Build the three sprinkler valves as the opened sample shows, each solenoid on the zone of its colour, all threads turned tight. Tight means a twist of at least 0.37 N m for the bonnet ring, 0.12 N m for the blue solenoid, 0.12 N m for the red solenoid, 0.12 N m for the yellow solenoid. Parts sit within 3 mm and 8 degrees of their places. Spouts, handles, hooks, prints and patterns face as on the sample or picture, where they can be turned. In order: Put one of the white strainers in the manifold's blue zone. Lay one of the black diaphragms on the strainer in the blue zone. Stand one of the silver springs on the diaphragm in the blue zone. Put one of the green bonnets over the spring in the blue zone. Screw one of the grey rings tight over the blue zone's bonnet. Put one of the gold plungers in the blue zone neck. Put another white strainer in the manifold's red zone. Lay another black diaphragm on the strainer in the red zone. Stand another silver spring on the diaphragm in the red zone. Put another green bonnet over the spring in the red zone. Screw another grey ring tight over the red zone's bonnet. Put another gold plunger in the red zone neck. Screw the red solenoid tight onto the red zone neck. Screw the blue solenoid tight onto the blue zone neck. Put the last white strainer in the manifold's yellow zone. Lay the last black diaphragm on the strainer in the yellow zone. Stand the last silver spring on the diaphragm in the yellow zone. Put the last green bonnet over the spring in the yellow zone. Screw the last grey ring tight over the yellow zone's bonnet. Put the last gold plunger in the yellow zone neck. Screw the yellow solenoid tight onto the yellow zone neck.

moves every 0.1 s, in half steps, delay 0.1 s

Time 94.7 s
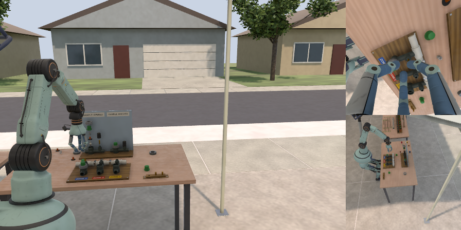C514 R365637620500600500574500567019t500483647i515509646m485509646e358520549

B553491509
B546492508
B535494507
B520497504
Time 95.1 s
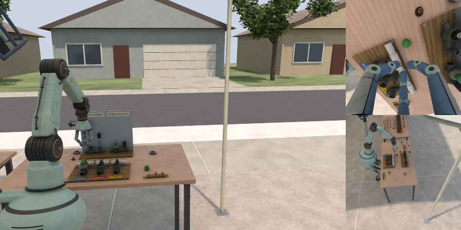C514 R364637645500600500572500569019t500483647i515509646m485509646e359520575

hold
hold
hold
hold
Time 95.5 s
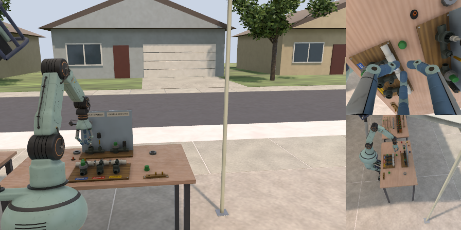C514 R364637645500600500572500569019t500483647i515509646m485509646e359520577

hold
hold
hold
R497502502
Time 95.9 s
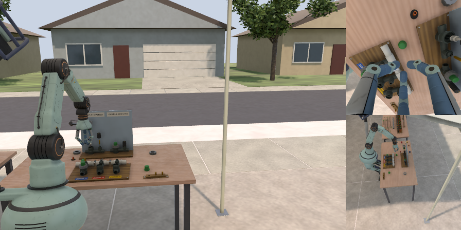C514 R364637645500600500572500569019t500483647i515509646m485509646e359520576

R489502505500502500500
R473506510500506500500
R457510516500508500500
R437514525500510500500
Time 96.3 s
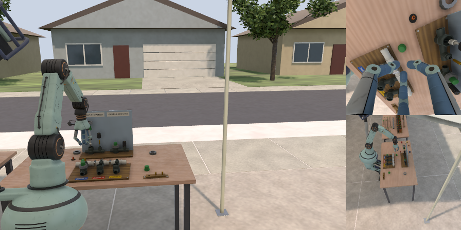C514 R359638647500600500575500566019t500483647i515509646m485509646e358521579

R420518535500514500500
R407522539500516500500
R400522542501518502500
R397522542501522502500
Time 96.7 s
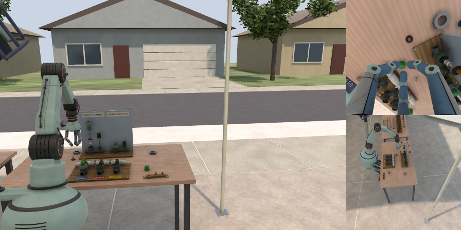C514 R342642655500600499581500559019t500483647i515509646m485509646e353525585

R399522540501524502500
R400522542501524502500
R400522542501524502500
R400524542501522502500
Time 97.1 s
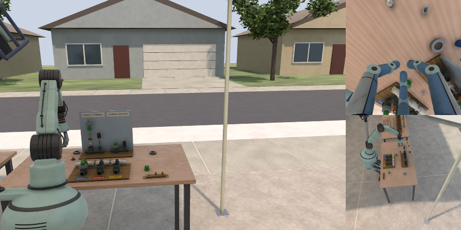C514 R317648665500600499591500541019t500483647i515509646m485509646e341536596

R400526542501520502500
R405528538500518500500
R414530534502514499500
R434532528503510500500
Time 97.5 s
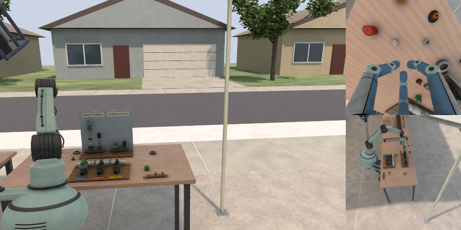C514 R296654673501600499596499528019t500483647i515509646m485509646e330550604

R457530519501508502500
R477522509501506502500
R493512505501504502500
R500506500
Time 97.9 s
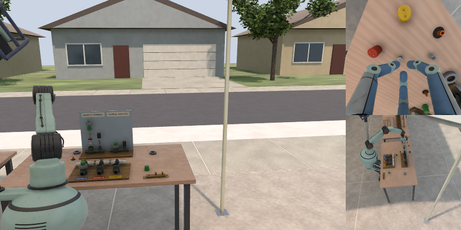C514 R289658676500600500597500524019t500483647i515509646m485509646e326556607

hold
hold
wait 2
R500502500
R498506497
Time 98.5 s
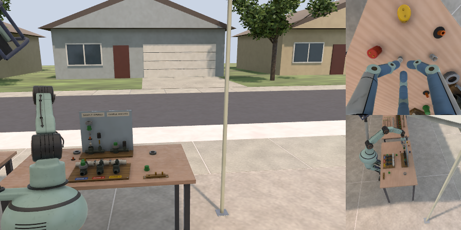C514 R289659676500600500597500524019t500483647i515509646m485509646e326556607

R494512495
R491518491
R494522495
R496520498
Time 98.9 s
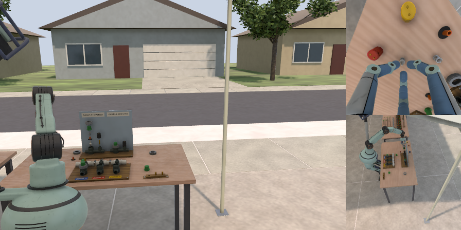C514 R288663674500600500597500524019t500483647i515509646m485509646e325558607

R499514498
R500508500
hold
hold
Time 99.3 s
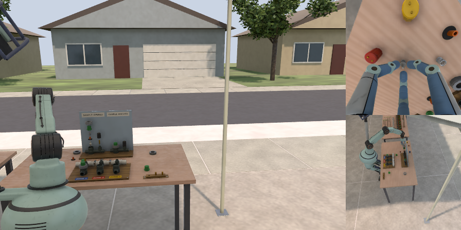C514 R288665674500600500597500524019t500483647i515509646m485509646e324559608

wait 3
Rt500505500i496498500m504498500
hold
Rt500505500i496497500m504497500
Rt500505500i496497500m504497500
Rt500505500i496497500m504497500
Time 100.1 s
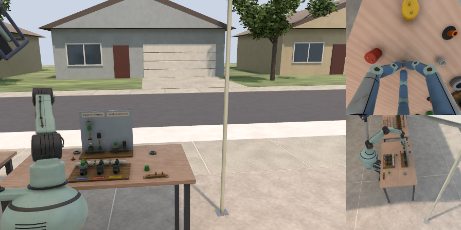C514 R288665674500600500597500524011t500487647i512507647m488507646e325559608

Rt500505500i496498500m504498500
Rt500506500i495498500m504498500
Rt500501500i499500500m501500500
Rt500504498i495497497m505497497
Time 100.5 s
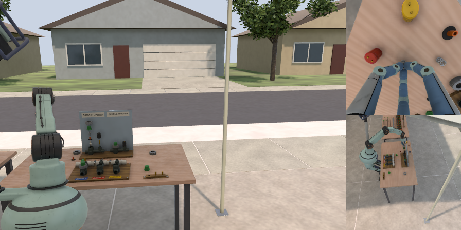C514 R288665674500600500597500524003t500492647i509505647m491505647e325559608

Rt500504497i494496496m506496496
R500498500t500506497i493495496m507495496
R500492500
R505480497
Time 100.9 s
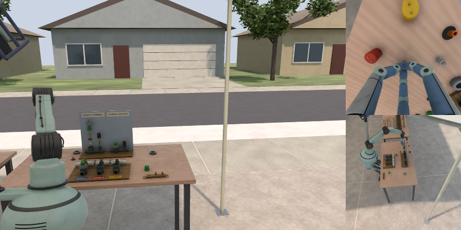C514 R288665674500600500597500524001t500493647i508504647m492505647e325559608

R516464491i493497497
R539454482
R567454470
R587462460
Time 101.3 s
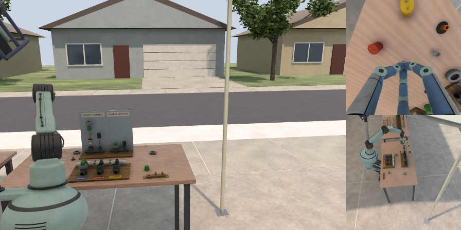C514 R294657671500600500597500523001t500493647i508504647m492504647e330548603

R598470455
R603476451
R603480449
R603482444
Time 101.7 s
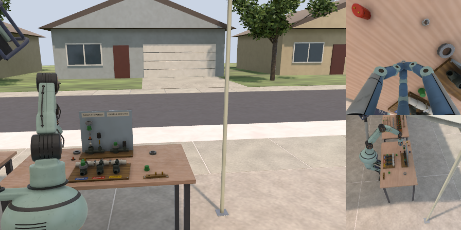C514 R316650661499600500597500524001t500493647i508505647m492504647e342534594

R600482444
R600482441
R596482439
R594482435
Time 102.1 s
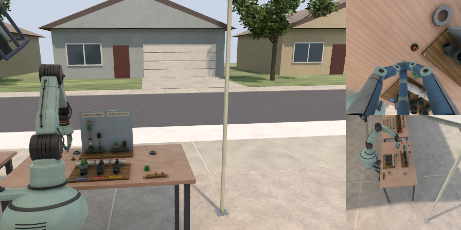C514 R338646649499600500597500523001t500493647i508505647m492504647e352524582

R594480433
R594480433i493496496m507497497
R593482434
R592482432
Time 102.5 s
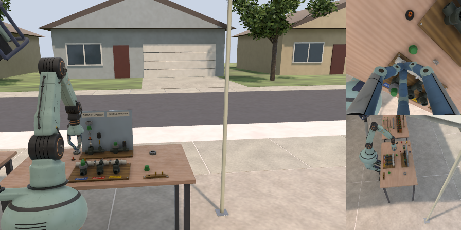C514 R356642636499600501597501523001t500493647i508505647m492505647e357518573

R592482432
R592486432
R592492432
R588502437
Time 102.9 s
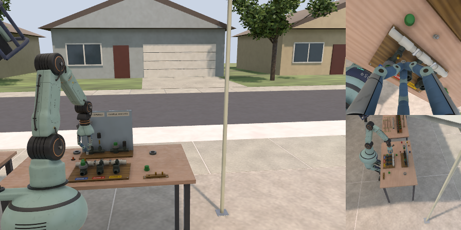C514 R379638619499600501597500523001t500493647i508504647m492505647e360513559

R578518444
R559534458
R537544476
R517540490
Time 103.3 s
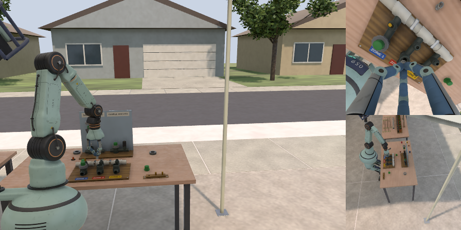C514 R393642608499600501597500523001t500493647i508504647m492505647e362513559

R506524498
R500512500
hold
hold
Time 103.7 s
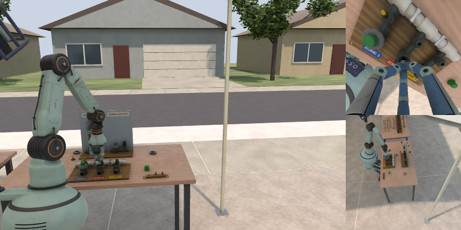C514 R395648607500600500597500523001t500493647i508504647m492505647e365515564

hold
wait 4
R501504502
R501508502
R501514502
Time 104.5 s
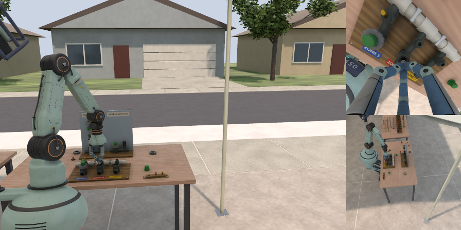C514 R395649607500600500597500523001t500493647i508504647m492505647e366515565

R500520500
R500524500
R500522500
R500516500
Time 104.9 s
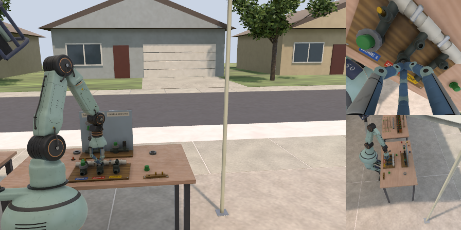C514 R396652607500600500597500523001t500493647i508504647m492505647e367516568

R500508500
hold
hold
hold
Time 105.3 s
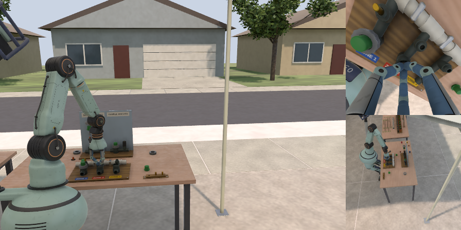C514 R396655607500600500597500523001t500493647i508504647m492505647e368517570

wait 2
Rt500502499i496498498m504498498
Rt500499500i499500500m501500500
Rt500498500i502501500m498501500
Rt500496500i504502500m496502500
Rt500489499i509505499m491505499
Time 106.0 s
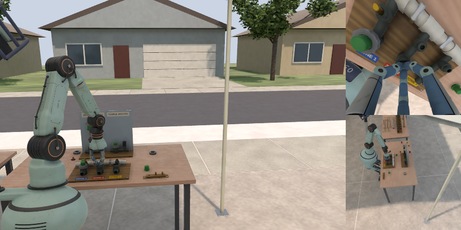C514 R396655607500600500597500523003t500491647i509505648m491505647e368517570

Ri510506499m489506499
Rt500490500m489506500
Rt500492501i507505500m490506500
Ri505503501m496502501
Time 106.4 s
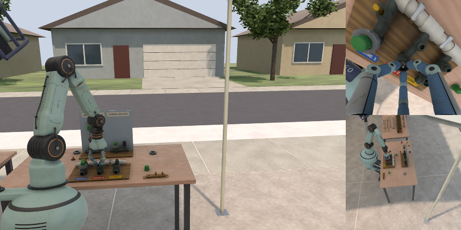C514 R396654607500600500597500523021t500482646i516509646m483510646e368517570

Rt500500501i503502501m502499500
Ri499499501m504497501
Rt500502500i497498500
Ri497498500
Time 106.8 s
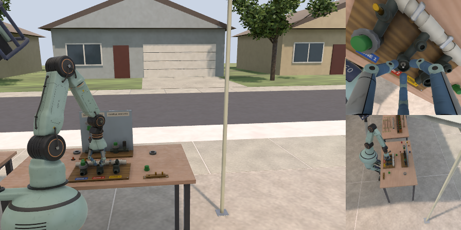C514 R396655607500600500597500523028t500479647i520512647m481511647e368517570

Rm502499500
R500498500
R500494500
R498480501
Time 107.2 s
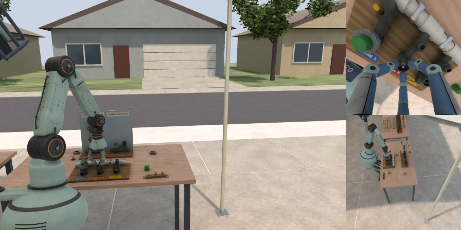C514 R395654607500600500597500523024t500480647i517510646m483509647e368517569

R496462505500498500500
R482452516500494500500
R464452533500490500500
R446464551498488501500
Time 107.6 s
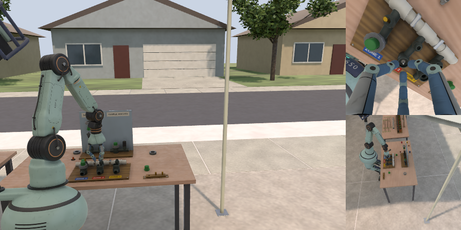C514 R391645611501600500596499528023t500480647i517510646m483509647e363514563

R429482565498484501500
R419498575500480500500
R415512578501478502500
R412518580501472502500
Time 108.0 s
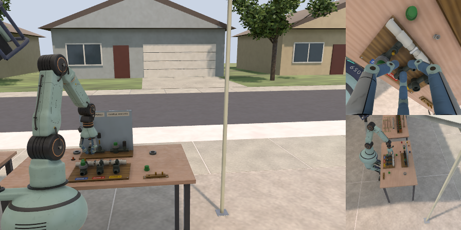C514 R374643626501600499591500541023t500480647i517510646m483509647e361516568

R412520583501468502500
R415520580501466502500
R413522582501462502500
R415522580501460502500
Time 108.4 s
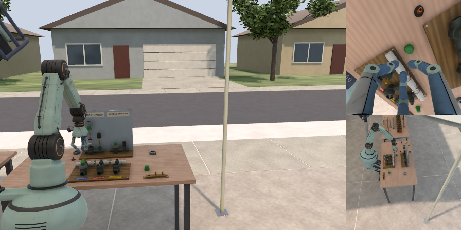C514 R355647644501600499578500563023t500480647i517510646m483509647e356523582

R417522576501462502500
R428518568501466502500
R445514557501470502500
R465516544501474502500
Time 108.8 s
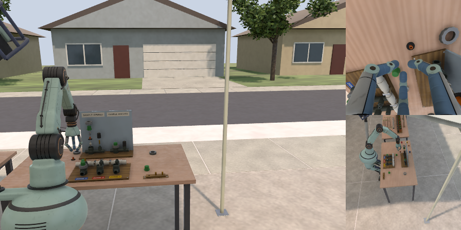C514 R341651658501600499561500579023t500480647i517510646m483509647e351530591

R485520530501480502500
R496528518501484502500
R500540507501486502500
R502540503501490502500
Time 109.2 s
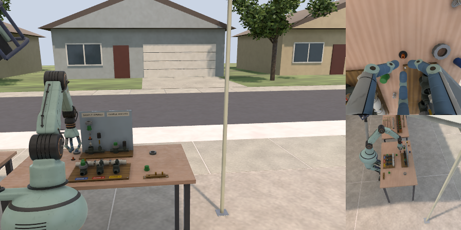C514 R337656663500600500549500587023t500480647i517510646m483509647e349536597

R501528502501494502500
R500514500500496500500
hold
hold
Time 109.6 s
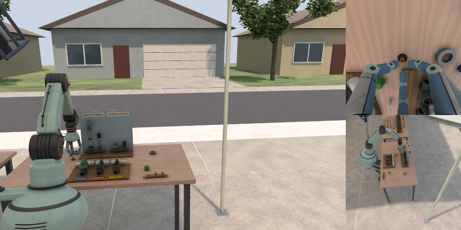C514 R338662664500600499544500590023t500480647i517510646m483509647e349539600

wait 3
R499502498
R497504500
R494512499
R493520497
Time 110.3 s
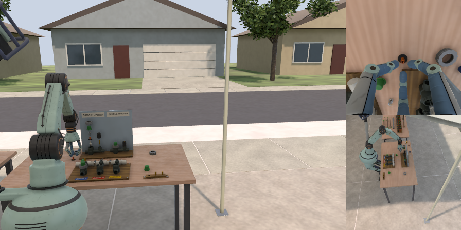C514 R337662663500600500544500590023t500480647i517510646m483509647e348539601

R495522496
R497520500
R500514500
R500506500
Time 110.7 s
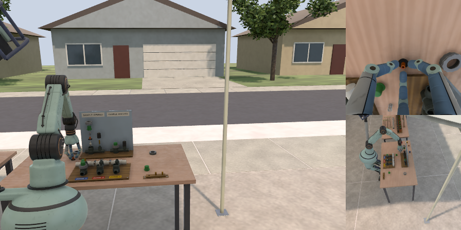C514 R336667663500600499544501590023t500480647i517510646m483509647e348542602

R500502500
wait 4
Rt500505500i496498500m505497500
hold
Rt500505500i496498500m505497500
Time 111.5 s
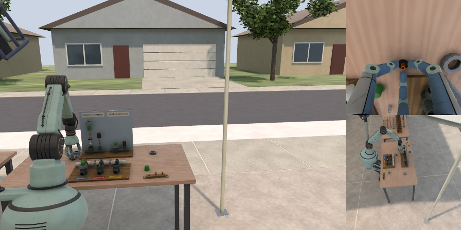C514 R336667663500600500544500590022t500481647i517510647m484509647e348542603

Rt500505500i496497500m505497500
Rt500505500i496497500m505497500
Rt500505500i496497500m505497500
Rt500501500i495498500m502499499
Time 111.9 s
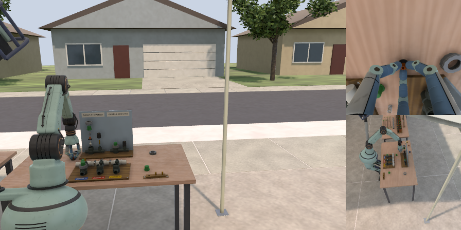C514 R336667663500600500544500590009t500488647i512507647m490506647e348542603

Rt500503498i497498498m505497497
Rt500504498i496498497m506497496
hold
R500498500m505497497
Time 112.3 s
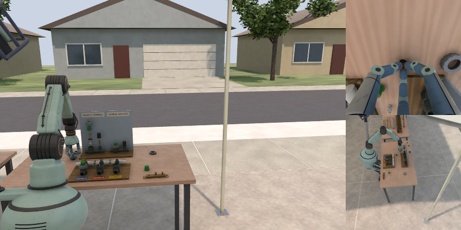C514 R336667663500600500544500590006t500489647i510505646m491505647e348542603

R500494500m504496498
R502480499
R505462494
R519446482
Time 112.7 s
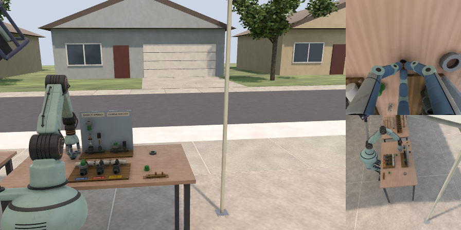C514 R336665663500600500544500590005t500489647i510505646m492505647e348541602

R537436466
R554438449500500500500
R568448434
R574462428
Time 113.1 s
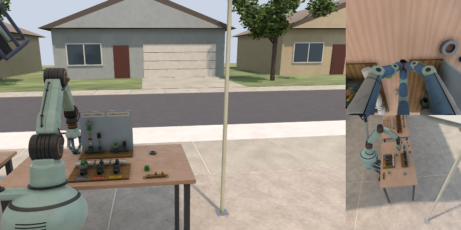C514 R346651654500600500544500590005t500489647i510505646m492505647e354527588

R581472425
R583478424
R582478422
R582478422
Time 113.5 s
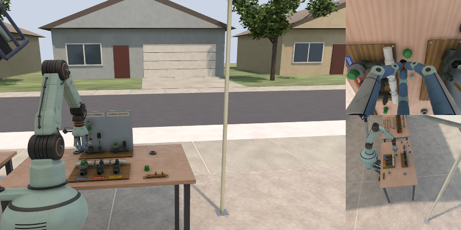C514 R363645638499600501545500590005t500489647i510505646m492505647e359519574

R580480423
R582484422
R584490421
R577500428
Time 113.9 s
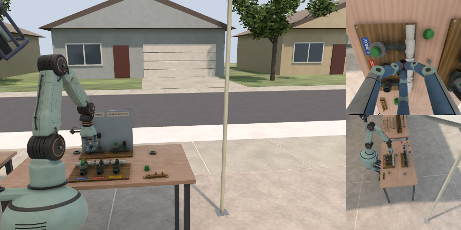C514 R379641623499600501544500590005t500489647i510505646m492505647e361515564

R568514437
R552528453
R532540472t500504498i498499499m504496497
R515538487
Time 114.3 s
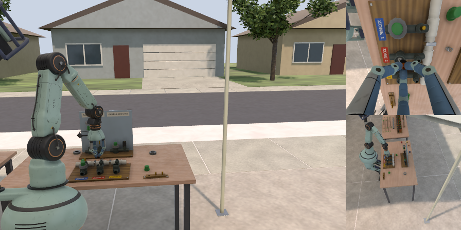C514 R394643609499600501545500590005t500489647i510505646m492505647e363514561

R507524495
R502510499
R500504500
hold
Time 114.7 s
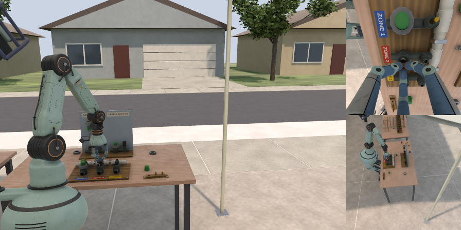C514 R396649607500600500544500590005t500490646i510506646m492505647e366515565

hold
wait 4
R500502500
R500504500
R500510500
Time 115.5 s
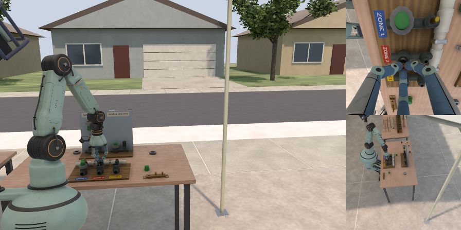C514 R396649607500600500545500590005t500490646i510506646m492505647e366515566

R500512500
R500510500
R500508500
R502510499
